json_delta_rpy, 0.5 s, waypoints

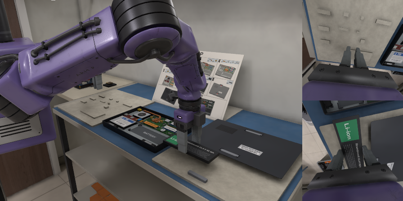R 495 -231 58, 0 0 -100, 96 27 0, 59. L 391 376 115, 0 1 -100, 26 -97 -1, 16. Base. Camera 94 -742 445, 44 83 -35, 87 -48 -4

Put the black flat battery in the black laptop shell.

{"right": {"position": {"x": -30.9, "y": 167.7, "z": 13.3}, "rotation": {"roll": 0.1, "pitch": 0.4, "yaw": -0.5}, "grip": 0.53}, "left": {"position": {"x": 0.1, "y": 0.6, "z": -0.4}, "rotation": {"roll": -0.1, "pitch": 0.0, "yaw": 0.0}}}
